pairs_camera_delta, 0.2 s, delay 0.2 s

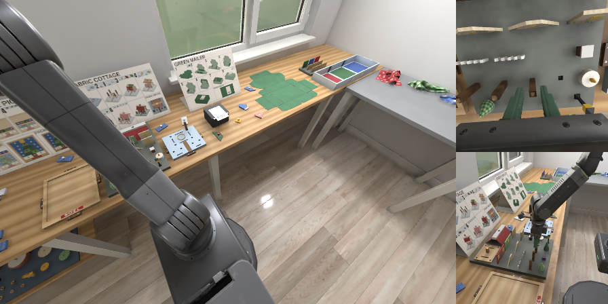R -452 41 752, 0 60 80, 84 -43 33, 28. Base. Camera 706, 0 -60 -80

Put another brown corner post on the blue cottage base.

position x=+1 y=+8 z=+10 rotation rx=+0.0 ry=+0.0 rz=+0.1 grip=-20 | base forward=+0 left=+0 turn_left=+0.0
